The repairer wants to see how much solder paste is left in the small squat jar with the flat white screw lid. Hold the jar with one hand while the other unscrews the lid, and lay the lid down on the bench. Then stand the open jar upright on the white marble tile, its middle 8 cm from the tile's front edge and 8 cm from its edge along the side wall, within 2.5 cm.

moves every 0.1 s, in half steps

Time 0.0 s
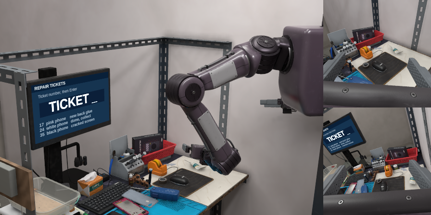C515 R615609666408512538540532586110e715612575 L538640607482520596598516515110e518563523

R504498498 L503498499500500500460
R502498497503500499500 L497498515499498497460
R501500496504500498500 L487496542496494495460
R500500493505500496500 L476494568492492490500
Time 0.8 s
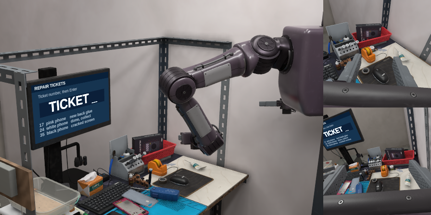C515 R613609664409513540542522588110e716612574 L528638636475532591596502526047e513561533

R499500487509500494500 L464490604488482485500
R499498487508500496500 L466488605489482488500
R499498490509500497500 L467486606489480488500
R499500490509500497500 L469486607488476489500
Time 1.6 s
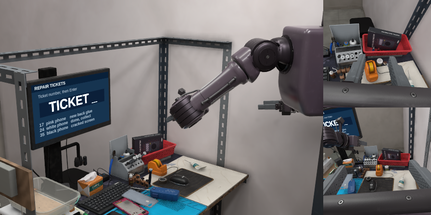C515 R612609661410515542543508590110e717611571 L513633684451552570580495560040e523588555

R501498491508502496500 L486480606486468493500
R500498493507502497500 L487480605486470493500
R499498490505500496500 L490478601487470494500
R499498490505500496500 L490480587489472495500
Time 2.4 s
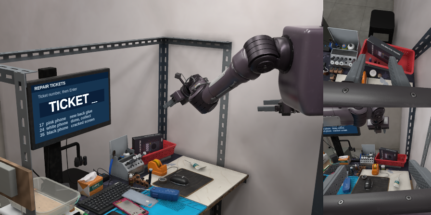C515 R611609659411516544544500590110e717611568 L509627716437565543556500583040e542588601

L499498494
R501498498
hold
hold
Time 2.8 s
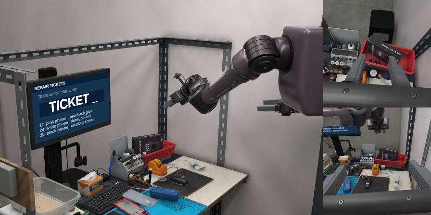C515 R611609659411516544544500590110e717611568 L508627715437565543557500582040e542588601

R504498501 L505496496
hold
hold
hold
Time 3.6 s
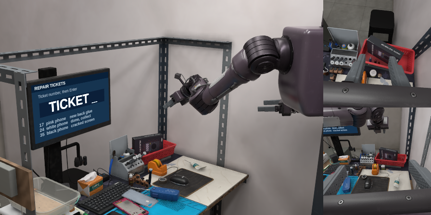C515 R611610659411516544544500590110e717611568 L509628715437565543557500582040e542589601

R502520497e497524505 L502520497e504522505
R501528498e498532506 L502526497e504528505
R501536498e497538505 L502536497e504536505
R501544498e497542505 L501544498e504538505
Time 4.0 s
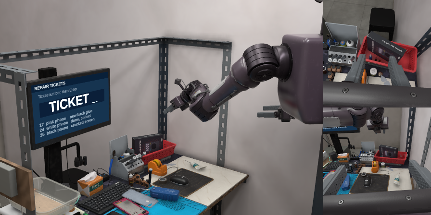C515 R611617659411516544544500590110e717618568 L509635715437565543557500582040e542596601

R501550498e498542503 L501550498e506540506
R502548497e499542504 L504546498e506540506
R502540497e499542504 L504540498e504540505
R502538497e498542506 L502536497e502538504
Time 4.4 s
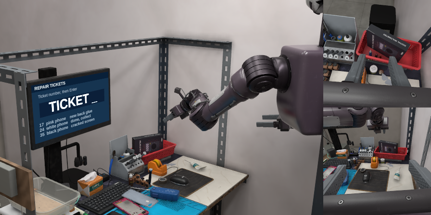C515 R611628659411516544544500590110e717627568 L509646715437565543557500582040e543605601

R501538498e497542505 L501536498e504538505
R501540498e497542505 L501538498e504538505
R501538498e498542506 L501536498e504538505
R504538498e499542504 L502538497e502538504
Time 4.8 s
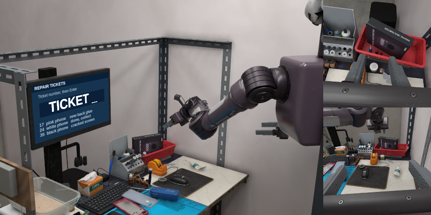C515 R611636659411516544544500590110e717636568 L509654715437565543557500582040e543614601

R502538497e499542504 L502536497e502540504
R502540497e498542506 L502538497e504540505
R501538498e497542505 L501538498e504540505
R501540498e497542505 L501540498e504540505
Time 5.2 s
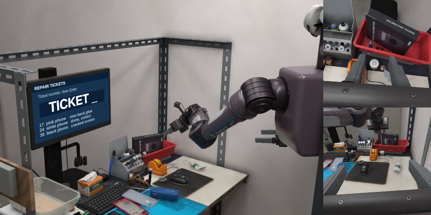C515 R611646659411516544544500590110e717645568 L509664715437565543557500582040e543623601

R501538498e498542506 L501536498e504538505
R501540498e499542504 L502538497e502538504
R502538497e497542505 L502536497e502538504
R502538497e498542503 L502538497e504540505
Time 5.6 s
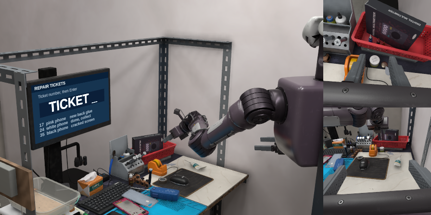C515 R611655659411516544544500590110e717654568 L509673715437565543557500582040e542632601

R501540498e498542506 L501538498e504540505
R503540499e498542506 L501538498e504540505
R503540499e498542503 L501538498e504538505
R501538498e498542503 L504538498e502538504
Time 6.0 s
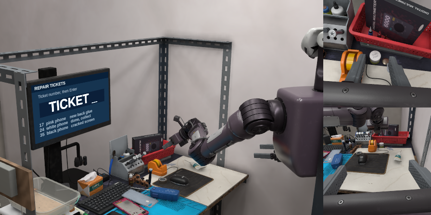C515 R611664659411516544544500590110e717663568 L509682715437565543557500582040e543641601

R501540498e499542504 L502538497e502538504
R502540497e499542504 L501538498e504538505
R502540497e498542503 L501538498e504540505
R501536498e497542505 L501536498e502540504
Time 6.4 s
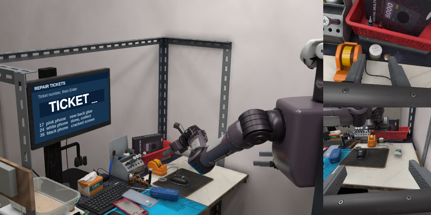C515 R611673659411516544544500590110e717672568 L509691715437565543557500582040e543650601

R501532498e498542506 L501532498e502538504
R501524498e498540506 L501524498e501536503
R501516498e498526506 L502514497e501522503
Re498510506 Le502508504
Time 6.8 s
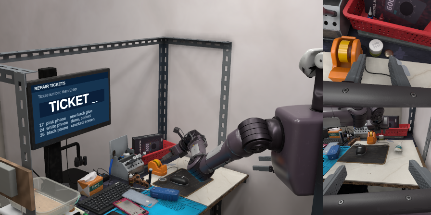C515 R611678659411516544544500590110e717680568 L509696715437565543557500582040e542658601

hold
L501500498
hold
R503502499
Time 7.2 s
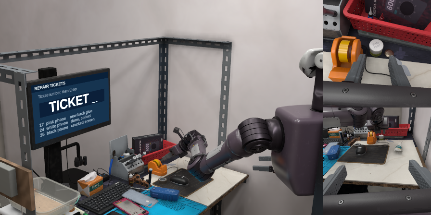C515 R611678659411516544544500590110e717680568 L509696715437565543557500582040e542658601

hold
L489508505
L473524515
L463534523501498498500
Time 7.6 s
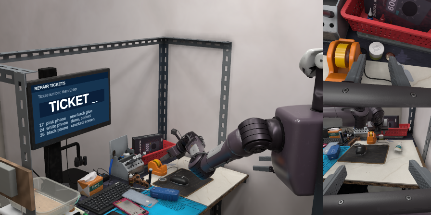C515 R611678659411516544544500590110e717680568 L505700718437565543556500583040e543657603

R501500498 L458538527
L464532521
L474524514
L483518510
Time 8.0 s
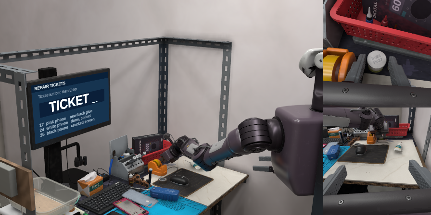C515 R611678659411516544544500590110e717680568 L497707723437565543556500583040e548651611

L487514508
L492506504
L498500499
hold
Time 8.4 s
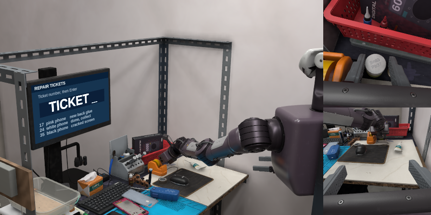C515 R611678659411516544544500590110e717680568 L496708724437565543556499583040e551648616

hold
hold
hold
L502496494
L503494492
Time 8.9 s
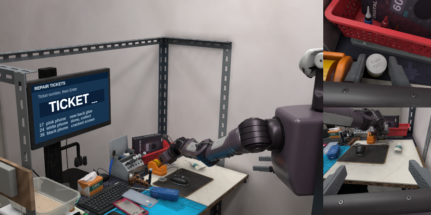C515 R611678659411516544544500590110e717680568 L495708724437565543556500583040e551648615

hold
hold
hold
L502498497500500500460
hold
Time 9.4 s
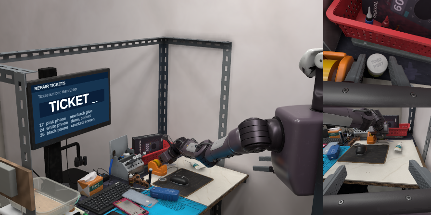C515 R611678659411516544544500590110e717680568 L495708724437565543556500583040e550649615

L502496497
hold
hold
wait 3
R501496498 L502494497
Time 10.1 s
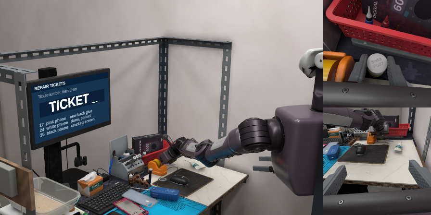C515 R611678659411516544544500590110e717680568 L495708724437565543556500583033e550649615

R501488498e497492505 L502486497e506486506
R501474498e498476503 L501472496e506470506
R501460498e498462503 L503456495e504460505
R502448497e498458506 L503446495e500456500
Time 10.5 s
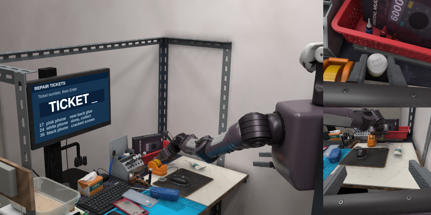C515 R611673659411516544544500590110e717675568 L495703724437565543556500583033e550644614

R502446497e500460507 L503444495e499456502
R503454499e498460506 L501452496e504456505
R501460498e498460506 L502456497e506456506
R501462498e498460503 L502460497e506454506
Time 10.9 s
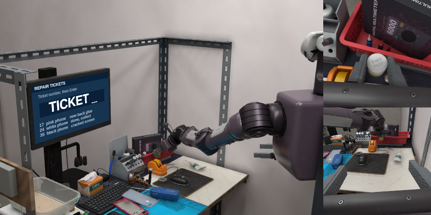C515 R611661659411516544544500590110e717666569 L496691724437565543556499583033e549635614

R501458498e498460503 L503458495e506454506
R502458497e498460503 L503456495e506454506
R502460497e498460503 L502458497e507454507
R503472499e497462501 L502468497e513452513
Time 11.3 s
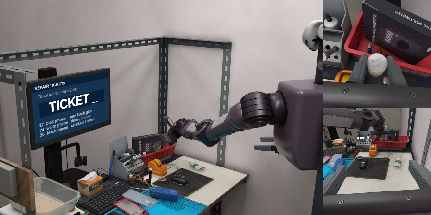C515 R611653659411516544544500590110e717657568 L495683724437565543556500583033e550626614

R503488499e498476503 Le511468512
Re498494503
hold
R501496498
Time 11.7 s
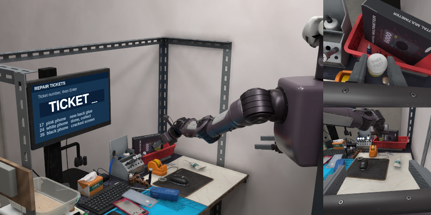C515 R611652659411516544544500590110e717654568 L496683724437565543556500583033e551623615

hold
hold
R500510500498498503460 L522498486500514500500
R499522504495498504460 L544500477500528500500
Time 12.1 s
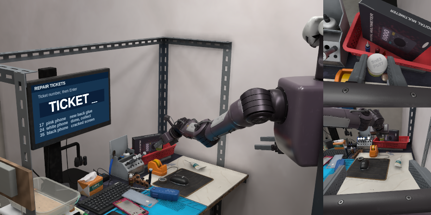C515 R611654659411515543543502590110e717654568 L499683722440565547562500579033e548626611

R496532507492498504460 L561504466502540501500
R496540507489498505500 L575502464502550501500
R496544509489498505460 L583504459500556500500
R498546511489498505463 L588502458500558500500
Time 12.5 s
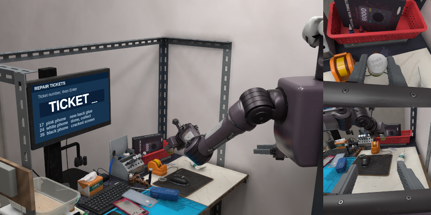C515 R610663662410515540542510590062e715655571 L515684714461565566586500551033e538636590

R497546512489498505500 L591504458500558500500e475514430
R497546512489498505500 L591506458498558499500e479508442
R498546511491498503500 L591508455498558499500
R497546508493498503500 L592508453500558500500
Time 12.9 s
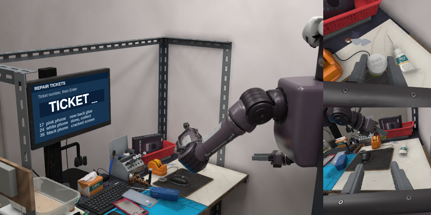C515 R609672664409515538540517590046e713656574 L531685706488565575599500516033e532637576

R496546507499498502500e505496528 L593508452500558500500
R495548504504498498500e514492533 L591508450500558500500
R498548503508498496500e514492533 L591510450500558500500
R497548501509498497500e509494533 L593512447498558499500
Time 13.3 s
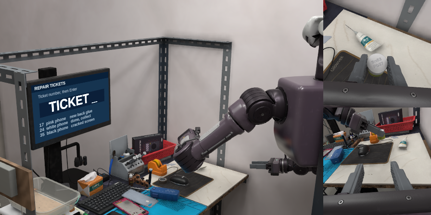C515 R607684666408515537539514591046e715655580 L553688695524565572595501468033e527634570

R496548499511498495500e507496533 L591510448498558499500
R496548499511498495500e504496534 L589510447500558500500
R496548499512498496500e499494533 L590510445500558500500
R494548501512496496500e494494534 L587514445498556499500
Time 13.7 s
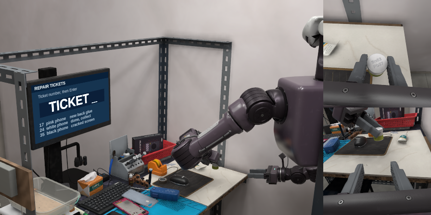C515 R606695666408515536537505593046e716653587 L573691683552565555573501431033e525632571

R485548504509498497500e485496540 L573532453498550499500
R476544508507498497500e477496545 L557550461500540500500
R473534508504498498500e475496541 L533556476500522500500
R476522508e475496534 L513554492
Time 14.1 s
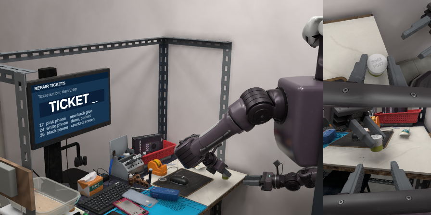C515 R601704668408515535536500593046e712653596 L582700677563566541555500416033e528634577

R482514505e480498523 L502542497
R488506504e484498516 L502526497
R494502501e491498511 L501512498
Re497498505 L501502498
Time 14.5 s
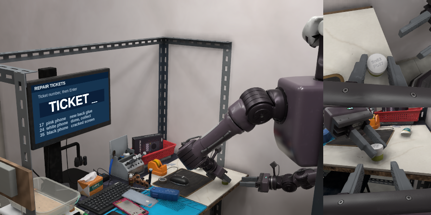C515 R598706669408515535536500593046e709652599 L582707677563566541555500416033e530635578

hold
hold
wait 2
R502498497 L502498501
L501498503
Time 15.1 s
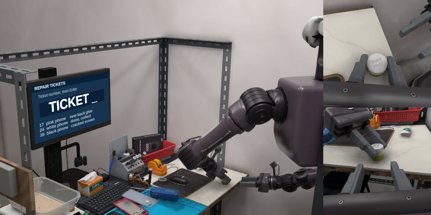C515 R598706669408515535536500593046e709652599 L582707677563566541555500416033e530635578

R502498497
hold
hold
L501498498500500500515
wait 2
